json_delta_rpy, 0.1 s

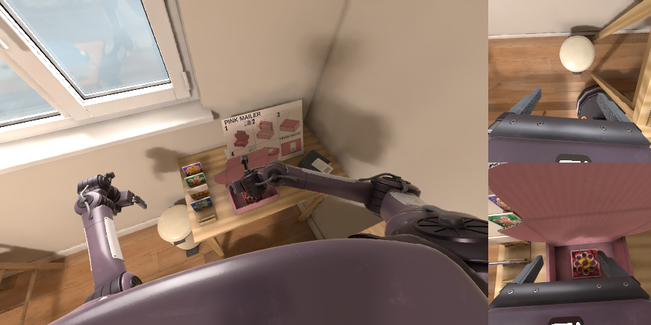R 468 -98 134, 50 7 -86, 12 -99 0, 105. L 493 392 75, 0 0 -100, 0 -100 0, 110. Base. Head -14 55. Camera 125 -18 792, 56 -14 -82, -24 -97 0

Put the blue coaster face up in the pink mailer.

{"right": {"position": {"x": -1.7, "y": 25.9, "z": 0.9}, "rotation": {"roll": 0.1, "pitch": -1.4, "yaw": -0.2}}, "left": {"position": {"x": 0.3, "y": 0.5, "z": -0.4}}}
